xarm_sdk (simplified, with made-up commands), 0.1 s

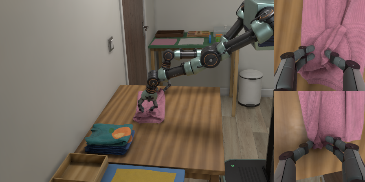R 637 -160 31, 24 13 -96, 97 0 24, 30, tips 0 -24 145, 12 23 146, -12 23 147. L 703 145 32, 25 -26 -93, -97 -9 -23, 24, tips 0 22 144, 12 -19 145, -12 -19 146. Base. Camera 488 1775 861, 15 -91 -39, -99 -13 -7
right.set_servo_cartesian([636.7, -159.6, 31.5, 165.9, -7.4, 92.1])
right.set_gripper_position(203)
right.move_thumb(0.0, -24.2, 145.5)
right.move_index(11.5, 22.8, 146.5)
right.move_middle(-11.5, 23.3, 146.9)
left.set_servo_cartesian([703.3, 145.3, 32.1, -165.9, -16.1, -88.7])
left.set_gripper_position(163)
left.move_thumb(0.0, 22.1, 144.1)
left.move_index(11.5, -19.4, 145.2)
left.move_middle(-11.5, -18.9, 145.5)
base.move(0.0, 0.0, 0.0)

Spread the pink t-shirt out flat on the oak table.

right.set_servo_cartesian([646.0, -159.8, 31.2, 165.9, -7.4, 92.1])
right.set_gripper_position(200)
right.move_thumb(0.0, -24.6, 145.9)
right.move_index(11.5, 23.2, 146.5)
right.move_middle(-11.5, 23.2, 146.9)
left.set_servo_cartesian([702.0, 144.6, 40.2, -165.7, -16.1, -88.7])
left.set_gripper_position(191)
left.move_thumb(0.0, 24.2, 145.6)
left.move_index(11.5, -22.7, 146.6)
left.move_middle(-11.5, -23.3, 146.9)
base.move(-0.1, 0.0, 0.0)
